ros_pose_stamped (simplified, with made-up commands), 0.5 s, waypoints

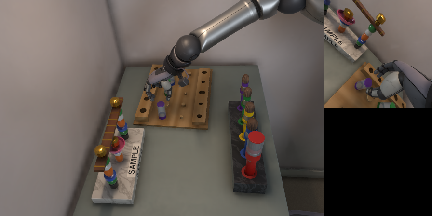R 668 -166 99, 0 0 -100, 100 -2 0, 37, tips 13 14 104, 20 64 106, 5 64 106, -8 34 56. Base. Camera 475 486 687, 21 -70 -68, -98 -19 -10
pose: {position: {x: 0.6677, y: -0.1657, z: 0.0991}, orientation: {x: -0.715, y: -0.699, z: 0.002, w: 0.001}}
gripper: {position: 0.0368}
thumb: {thumb_x: 0.0126, thumb_y: 0.0145, thumb_z: 0.1043}
index: {index_x: 0.0197, index_y: 0.0637, index_z: 0.1057}
middle: {middle_x: 0.0049, middle_y: 0.0641, middle_z: 0.1056}
ring: {ring_x: -0.0082, ring_y: 0.0338, ring_z: 0.0560}
base: {forward: 0.0000, left: 0.0000, turn_left: 0.000}

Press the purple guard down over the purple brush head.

pose: {position: {x: 0.6690, y: -0.1668, z: 0.0924}, orientation: {x: -0.717, y: -0.698, z: 0.003, w: 0.001}}
gripper: {position: 0.0370}
thumb: {thumb_x: 0.0128, thumb_y: 0.0149, thumb_z: 0.1048}
index: {index_x: 0.0197, index_y: 0.0644, index_z: 0.1059}
middle: {middle_x: 0.0049, middle_y: 0.0643, middle_z: 0.1057}
ring: {ring_x: -0.0082, ring_y: 0.0338, ring_z: 0.0563}
base: {forward: 0.0003, left: 0.0000, turn_left: 0.000}
